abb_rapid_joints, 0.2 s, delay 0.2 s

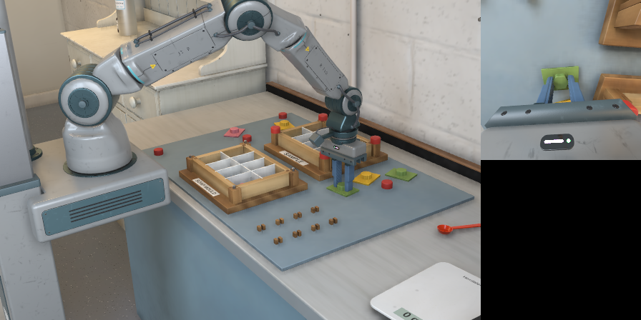R joints 33 60 22 85 -30 41 -5, 614 -183 25, 0 0 -100, -14 99 0, 26. Torso joints 548. Base. Camera -344 -1343 742, 46 80 -39, 85 -52 -5
MoveAbsJ [32.8,60.0,22.3,85.3,-30.2,40.5,-5.5], vmax, fine, tool0;
g_MoveTo 26.4;
Set_torso [548.3];
Set_base [0.0,0.0,0.0];

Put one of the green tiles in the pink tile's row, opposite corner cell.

MoveAbsJ [34.2,52.8,24.6,88.9,-28.3,44.2,-7.8], vmax, fine, tool0;
g_MoveTo 16.3;
